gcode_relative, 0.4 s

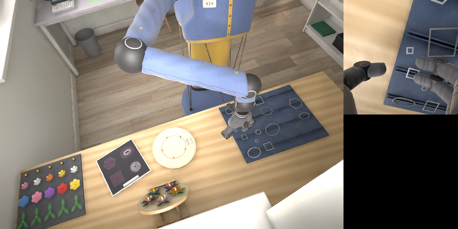R 701 0 833, -1 -1 -100, -43 90 0, 48, tips 0 -36 159, 15 34 161, -15 34 160. Base. Camera 1193 -225 1848, -53 -7 -84, 7 99 -13

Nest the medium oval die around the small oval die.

G91 G1 X-17.9 Y92.1 Z-1.3 A0.3 B0.3 C-0.6 S47.7
